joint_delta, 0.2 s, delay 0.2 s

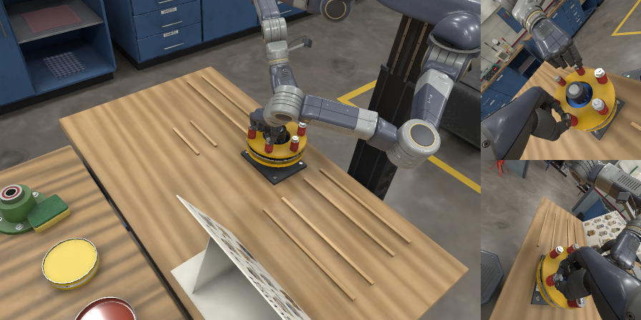R joints 50 93 -95 116 98 -48 -14, 377 -58 157, 0 0 -100, 23 97 0, 1, tips 12 38 124, 18 62 123, 6 45 63, -10 43 56, -22 42 51. L joints 24 77 -74 69 105 -83 -64, 507 32 157, 0 0 -100, 27 96 0, 2, tips 21 -35 124, 16 -60 124, 7 -45 63, -10 -43 56, -22 -42 51. Torso joints 620. Base. Camera 1051 695 896, -40 -59 -70, -85 53 4

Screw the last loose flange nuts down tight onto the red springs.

R500499500498501499497499t517538478i503472486m500500500r500500500l501500501 L498501500498501499497498t491464481i507536479m500500500r500501501l500500500 B500500500
